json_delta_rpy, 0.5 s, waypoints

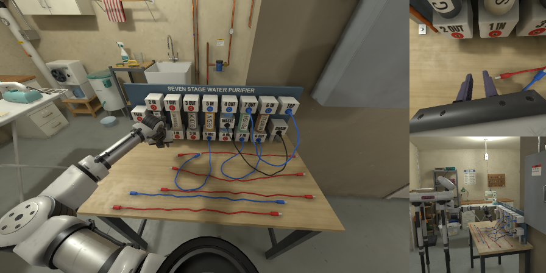R 767 241 81, 42 8 -91, 20 -98 0, 23. Base. Camera 255 4 589, 76 3 -65, 5 -100 0

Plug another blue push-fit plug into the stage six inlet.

{"arm": {"position": {"x": -9.7, "y": -16.1, "z": 28.7}, "rotation": {"roll": 0.0, "pitch": 0.0, "yaw": -3.0}}, "base": {"forward": -0.1, "left": 0.0, "turn_left": 0.0}}
